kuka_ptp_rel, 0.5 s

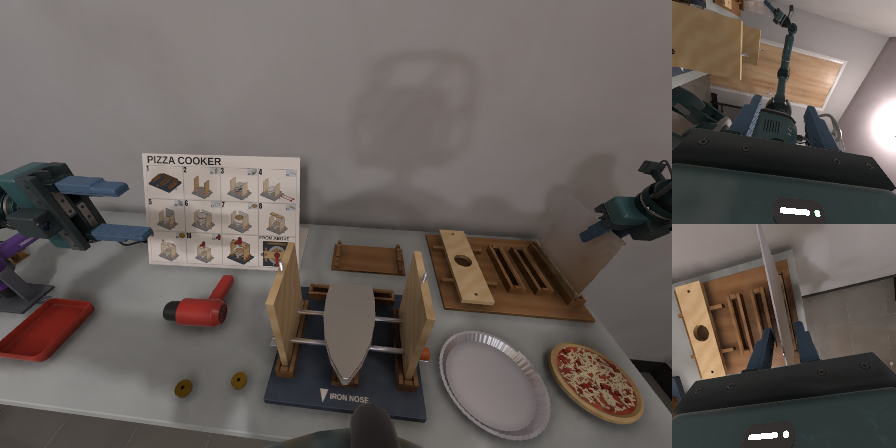R joints 85 60 -85 61 -92 65 0, 608 -504 930, 42 1 -91, 1 -100 0, 30. L joints 86 92 -92 99 0 82 -6, 360 312 1102, 0 -100 -1, 0 -1 100, 60. Torso joints 358. Base. Camera 115 10 1299, 78 9 -61, 11 -99 0

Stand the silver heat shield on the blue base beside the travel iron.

R: PTP_REL {A1 -0.05, A2 -0.11, A3 0.04, A4 -0.32, A5 0.12, A6 0.01, A7 -0.27}
R: GRIP(0.0)
